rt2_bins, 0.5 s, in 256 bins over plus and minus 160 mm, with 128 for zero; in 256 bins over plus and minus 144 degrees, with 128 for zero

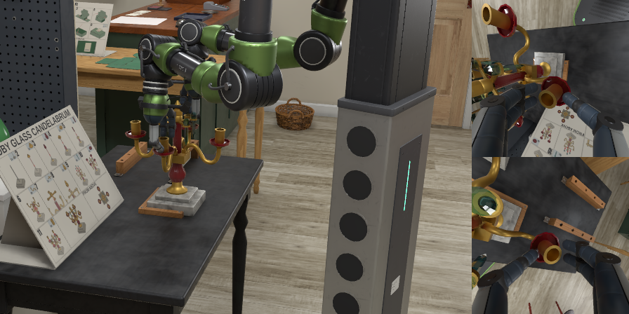R 519 -147 968, 32 -22 -92, 72 -57 39, 37, tips 0 -27 145, 12 26 147, -12 26 147. L 431 72 967, 16 -44 -88, -29 84 -47, 37, tips 0 27 145, 12 -26 147, -12 -27 147. Base. Camera -648 1371 1491, 52 -79 -32, -83 -56 3

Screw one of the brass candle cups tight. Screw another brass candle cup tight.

0 128 125 128 128 125 182 181 128 128 128 128 128 128 128 128 128 126 125 128 128 130 182 181 128 128 128 128 128 128 128 128 128 128 128 128
